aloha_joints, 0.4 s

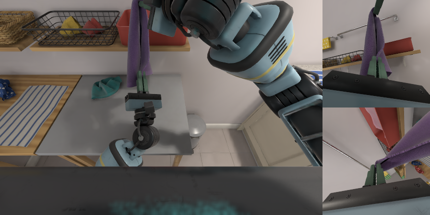R joints 92 17 -53 115 -153 71 162, 535 41 497, 82 55 -14, -34 26 -90, 4. L joints 31 8 -50 117 -85 -57 46, 482 69 310, 88 11 45, 31 -87 -38, 3. Torso joints 485. Base. Head 0 52. Camera 131 0 580, 62 0 -79, 0 -100 0
[0.539, 0.146, -0.865, 2.034, -1.482, -0.992, 0.801, 0.03, 1.603, 0.294, -0.918, 1.999, -2.672, 1.244, 2.828, 0.04, 0.485, 0.000, 0.000, 0.000, 0.000, 0.908]

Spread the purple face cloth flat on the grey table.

[0.530, 0.244, -0.834, 2.138, -1.281, -0.908, 0.662, 0.00, 1.438, 0.302, -0.754, 2.014, -2.569, 1.143, 2.814, 0.00, 0.485, 0.000, 0.000, 0.000, 0.000, 0.907]
